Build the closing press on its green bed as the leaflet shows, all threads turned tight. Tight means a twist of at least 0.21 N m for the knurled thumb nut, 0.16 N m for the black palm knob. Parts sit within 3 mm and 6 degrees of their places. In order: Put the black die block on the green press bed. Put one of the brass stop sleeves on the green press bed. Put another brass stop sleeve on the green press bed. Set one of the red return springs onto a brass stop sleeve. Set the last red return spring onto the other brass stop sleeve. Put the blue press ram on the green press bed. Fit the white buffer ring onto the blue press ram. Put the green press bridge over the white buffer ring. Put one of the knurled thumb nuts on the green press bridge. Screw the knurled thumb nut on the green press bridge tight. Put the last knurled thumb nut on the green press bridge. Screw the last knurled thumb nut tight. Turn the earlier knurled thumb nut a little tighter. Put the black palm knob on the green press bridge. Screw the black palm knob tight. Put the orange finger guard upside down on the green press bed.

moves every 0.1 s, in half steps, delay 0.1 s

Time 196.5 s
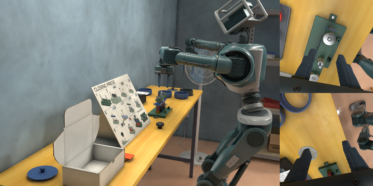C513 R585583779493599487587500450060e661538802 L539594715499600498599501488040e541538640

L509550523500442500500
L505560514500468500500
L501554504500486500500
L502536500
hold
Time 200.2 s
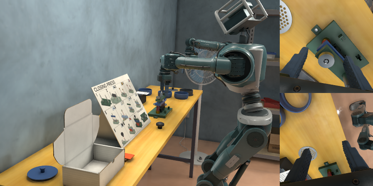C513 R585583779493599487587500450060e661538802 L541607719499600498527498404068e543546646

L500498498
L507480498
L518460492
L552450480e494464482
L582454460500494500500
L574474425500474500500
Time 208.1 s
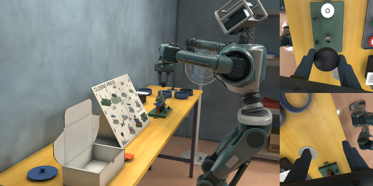C513 R585583779493599487587500450060e661539802 L538590709500600498417501556042e540535635

L482506473
L485520478
L494532490
L499532498
L498524500500500502500
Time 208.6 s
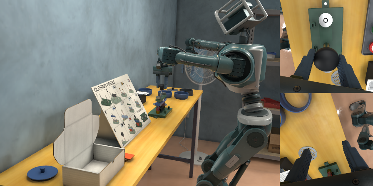C513 R585583779493599487587500450060e661539802 L535595705500600498418501557042e539537631

L500514500
hold
hold
hold
L500500500500522498500
L500500500500550498500
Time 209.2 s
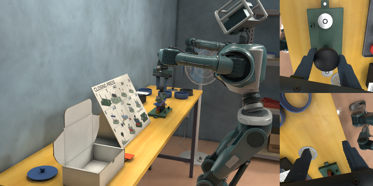C513 R585583779493599487587500450060e661539802 L535597705499600498417500556042e539538632

L500502500500578498500
L500502502500600498500e500500500
L500500502500610498500
L500500502500612500500
L500502500500614500500
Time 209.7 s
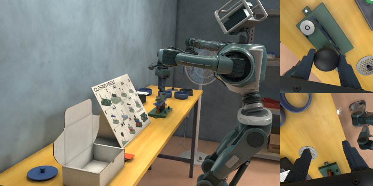C513 R585582779493599487587500450060e661539802 L535597705499600499475501597042e539538631

L500502500500614500500
L500502500498614500500
L500502500498614500500
L500500500498614500500
L500500500498612500500
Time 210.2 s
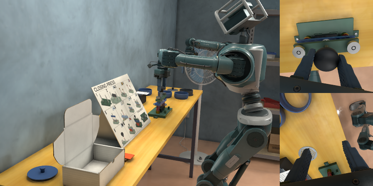C513 R585583779493599487587500450060e661539802 L535597705499600499576501565042e539540631

L500500502498612500500
L500502502500612500500
L500502500500614500500
L500500500500614500500
L500500502500614500500
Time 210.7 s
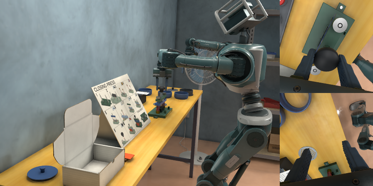C513 R585583779493599487587500450060e661539802 L535597705500600499598500480042e539541631

L500500502500614500500
L500500500500614500500
L500500500500612500500
L500502500500612500500
L500502500500614500500
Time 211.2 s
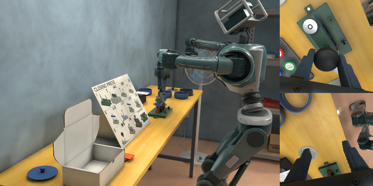C513 R585583779493599487587500450060e661539802 L535597705500600499535499406042e539542631

L500502500500614500500
L500502500500614500500e500494500
L500502500500612500500
L500500500500614500500
L500502500500614500500
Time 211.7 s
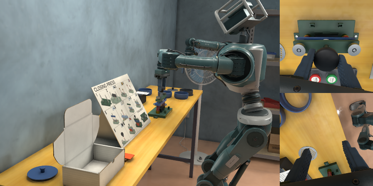C513 R584582779493599487587500450060e661538802 L535597705499600499438499421042e539542631

L500502500500604500500
L500502500500568500500
hold
L500500500500506500500
hold
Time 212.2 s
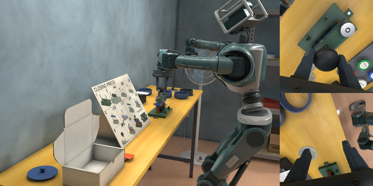C513 R585583779493599487587500450060e661538802 L535597705499600499402499481042e539542631

hold
L500502500500476500510
L500502500500450500509
L500500500500422500500
L500498500502402500500
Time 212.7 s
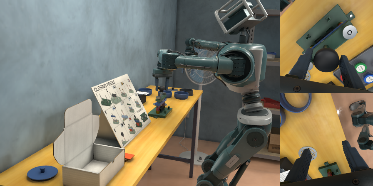C513 R585583779493599487587500450060e661538802 L535597705499600499409499459051e539542631

L500498500502390500500
L500500500500388500500
L500500502500388500500
L500500502500388500500
L500500500502388500500
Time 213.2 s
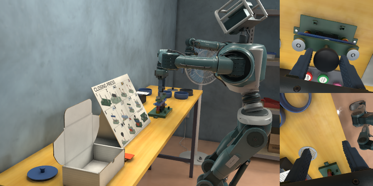C513 R585583779493599487587500450060e661538802 L535597705499600499474499404051e539542631

L500500500500388500500
L500500500500388500500
L500500500500388500500
L500500500502388500500e500490500
L500500500500388500500
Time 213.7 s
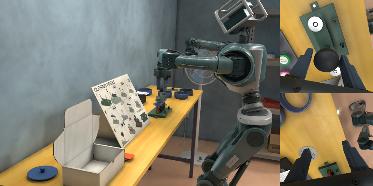C513 R585583779493599487587500450060e661538802 L535597705499600499568499426051e539542631

L500498500500390502500
L500500500500388502500
L500500500502388500500
L500500500502388500500
L500500500500388500500
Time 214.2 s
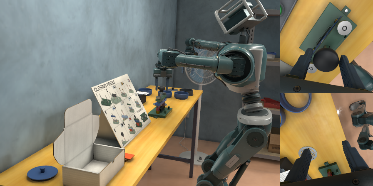C513 R585583779493599487587500450060e661538802 L535597705499600499598501518051e539540631

L500500500500388500500
L500500500500388500500
L500498500500388500500
L500500502500388500500
L500500502500390502500
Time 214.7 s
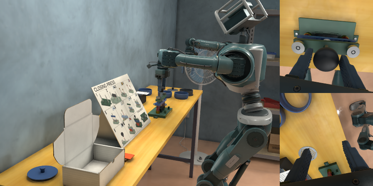C513 R584583779493599487587500450060e661538802 L535597705500600499537501593051e539540631

L500500500500388502500
L500500500502388500500
L500500500502388500500
L500500500500388500500
L500498500500388500500
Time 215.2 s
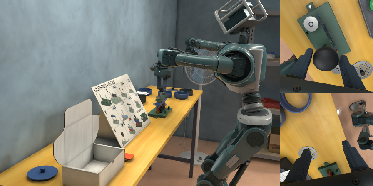C513 R585583779493599487587500450060e661538802 L535597706499600499442500581051e539539631

L500498500500396500500e501488502
L500500500500432500500
hold
L500500500500496500500
hold
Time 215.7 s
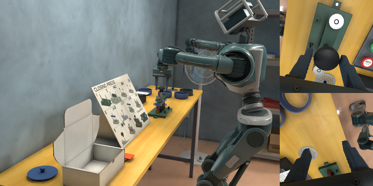C513 R585583779493599487587500450060e661538802 L535597706499600499403500524051e539537632

hold
L500500500500522500494
L498500500500548500500
L500500500500578500494
L500500500500600500494
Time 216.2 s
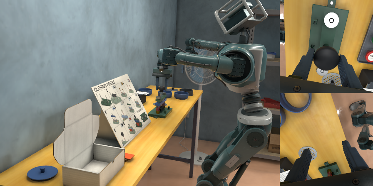C513 R585583779493599487587500450060e661538802 L535597706499600499411500546043e539537632

L500502500500610500500
L500502500500612500494
L498500500500612500494
L498500500498612500500
L498500500500612500500
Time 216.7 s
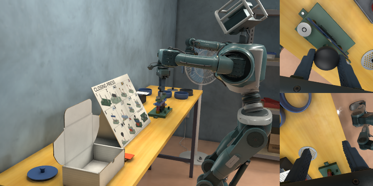C513 R585583779493599487587500450060e661538802 L535597705500600499489501599042e539539631

L500502502500612502500
L500502502500612502500
L500500502500612502500
L498500501500612500500
L500500502500614500500
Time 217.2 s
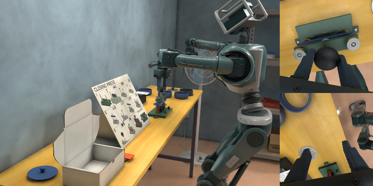C513 R585583779493599487587500450060e661538802 L535597705500600499578501563042e539540631

L500500502500612502500
L500500502500612502500
L500500502500612500500
L499500504500612500500
L499502504500612502500
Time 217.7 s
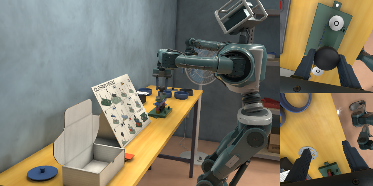C513 R585583779493599487587500450060e661538802 L535597705500600499595500468042e539542631

L499502504500614502500
L500502502502612500500
L500502502502612500500
L500502502500614500500
L501500504500612500500
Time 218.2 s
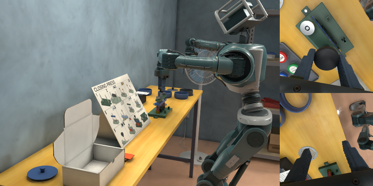C513 R585583779493599487587500450060e661538802 L535597705500600499523499403042e539542631

L501502502500612500500
L501500502500612500500
L501500502500612500500e500494498
L501502502500612498500
L500502502500612498500
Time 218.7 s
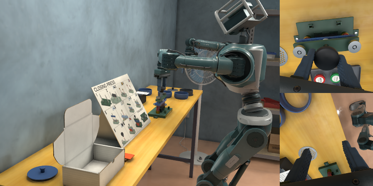C513 R585583779493599487587500450060e661539802 L535597705499600498431498428042e539542632

L500500500500604498500
L502500500500568498500
L502502500502528500500
hold
L500500500500500498500
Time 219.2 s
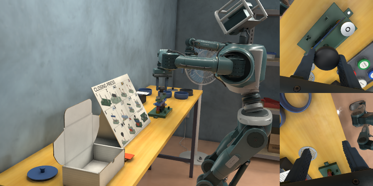C513 R584583779493599487587500450060e661539802 L535597706499600499402498481042e539542632

hold
hold
L500500500502478500510
L500500500502452500509
L500500500500422500500
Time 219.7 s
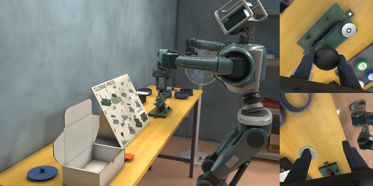C513 R585583779493599487587500450060e661539802 L535597706499600499404499471046e539543631

L500500500500400500500
L500500500500390500500
L500500500502388500500
L500500500502388500500
L500500500502388500500
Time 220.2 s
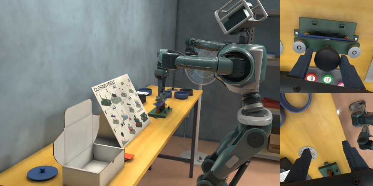C513 R585583779493599487587500450060e661539802 L535597706499600499464499407051e539542631

L500500500500388500500
L500500500500388500500
L500500500500388500500
L500500500502388500500
L500500500502388500500
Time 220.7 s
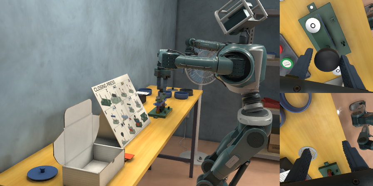C513 R585583779493599487587500450060e661539802 L535597706499600499560499420051e539542632

L500500500500388500500e500490498
L500500500500388500500
L500500500500388500500
L500500500500388500500
L500500500500388500500
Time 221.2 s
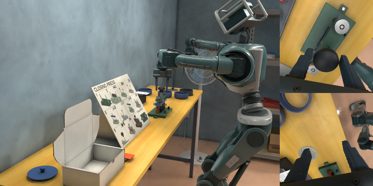C513 R585583779493599487587500450060e661538802 L535597705500600499600500508051e539541631

L500500500500388502500
L500500500500388502500
L500500500502390500500
L500500500502390500500
L500500500500388500500
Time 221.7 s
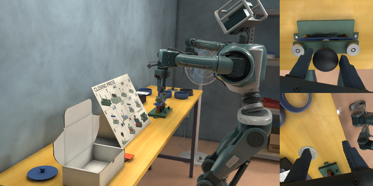C513 R585583779493599487587500450060e661538802 L535597706499600499547501588051e539540631

L502500500500388500500
L500500500500388500500
L498500500500388500500
L500500500500388500500
L500500500500388500500
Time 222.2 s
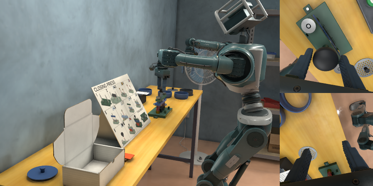C513 R585583779493599487587500450060e661538802 L535597706500600499450501587051e539539631

L500500500500388502500
L500500500500396502500
L500500500502434500500
L500500500
L500500500500496500500
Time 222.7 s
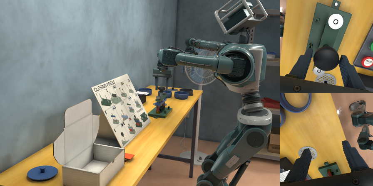C513 R585583779493599487587500450060e661538802 L535597705499600499403499525051e539538631

hold
L500500500500504500494
L500500500500522500500
L500500500500546500500
L500500500500576500494
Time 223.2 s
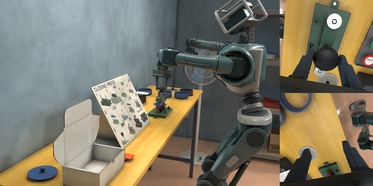C513 R585583779493599487587500450060e661538802 L535597706499600499406499534045e539538631

L500500500498598500500
L500500500498610500494
L500500500500612500500e500498500
L500500500500612500494
L498500500498612500500
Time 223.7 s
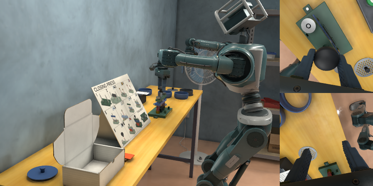C513 R585583779493599487587500450060e661538802 L535597705499600499468501595042e539539631

L498500500498614500500
L498500500500612500500
L498500501500612500500
L500500502500612502500
L500500502500612502500
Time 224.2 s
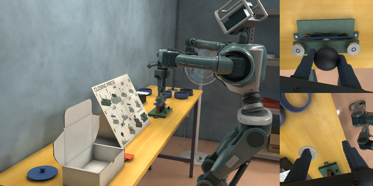C513 R585583779493599487587500450060e661539802 L535597705500600499564501577042e539540631

L500500502500612502500
L498500501500610500500
L500500502500612500500
L500500502500612500500
L499500504500614502500
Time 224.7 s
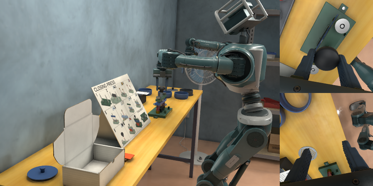C513 R585583779493599487587500450060e661539802 L535597705500600498599500488042e539541631

L499502504502612500500
L499500504502612500500
L499502504502612500500
L501502504502612500500
L501500502502612500500
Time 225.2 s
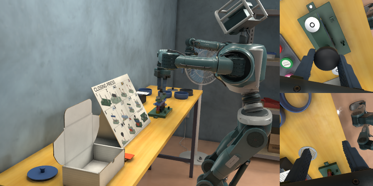C513 R585583779493599487587500450060e661539802 L535598705499600498543499410042e539542631

L501500502500614500500
L501500502500612500500
L501500502500612498500
L501500502500612498500
L501500502500612498500
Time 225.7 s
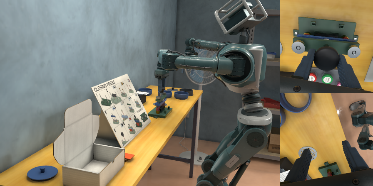C513 R585583779493599487587500450060e661539802 L535598705499600498447498416042e539543631

L501500502500612498500e500498500
L502500500500604498500
L502500500502568499500
hold
hold
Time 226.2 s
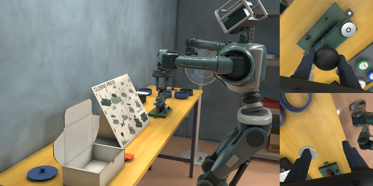C513 R584583779493599487587500450060e661538802 L535598706499600499402499480042e539543631

hold
L500500500500478500510
L500500500500452500509
L500500500500424500500
L500500500500402500500
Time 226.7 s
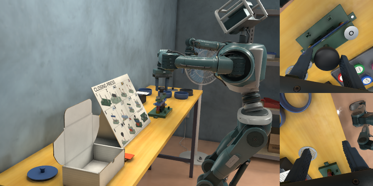C513 R585583779493599487587500450060e661538802 L535598706499600499409498459051e539543631

L500500500500392500500
L500500500502390500500
L500500500502390500500
L498500500502390500500e500494500
L500500500500390500500
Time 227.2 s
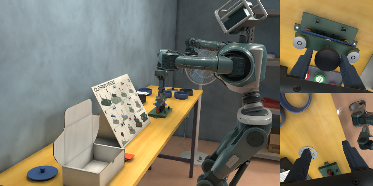C513 R585583779493599487587500450060e661538802 L535598706499600499483499402051e539543631

L500498500500388500500
L500498500500390500500
L500500500502390500500
L500500500502390500500
L500500498500390500500
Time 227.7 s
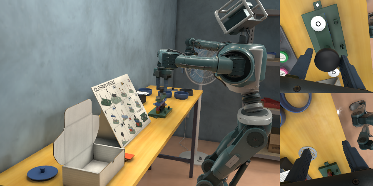C513 R585583779493599487587500450060e661538802 L535597706499600499573500432051e539542632

L500500500500390500500
L500500500500390500500
L500500500502388500500
L500500500500396500500
L500500500500434502500
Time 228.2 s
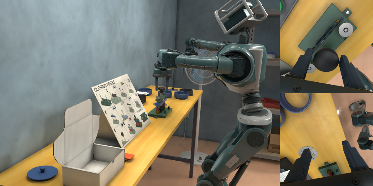C513 R585583779493599487587500450060e661538802 L535597705499600499597501524051e539542631

L500500500500474502500
L500500500500496500500
hold
hold
L500500500500524500494
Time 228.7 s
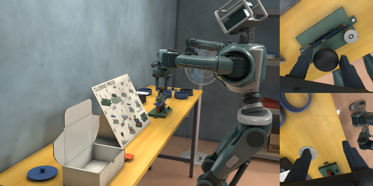C513 R584583779493599487587500450060e661538802 L535597706499600499590501543051e539541632

L500500500500550500500
L500500500500578500500
L500500500500598500500
L500500500500610500494
L500500500500612500500e500494500
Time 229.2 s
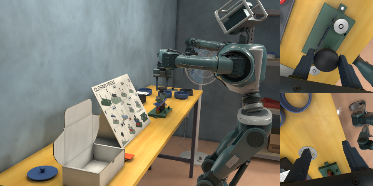C513 R585583779493599487587500450060e661538802 L535597706499600499596501473043e539542631

L500500500498614500494
L500500500498612500500
L500500500500612500494
L500500500500612500500
L498500500498614500500
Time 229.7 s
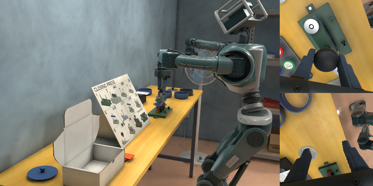C513 R585583779493599487587500450060e661538802 L535597705499600499538500408042e539542631

L498500501498614500500
L500500502500614500500
L500500500500606500500
L500500500500568500500
L500500502500528502500
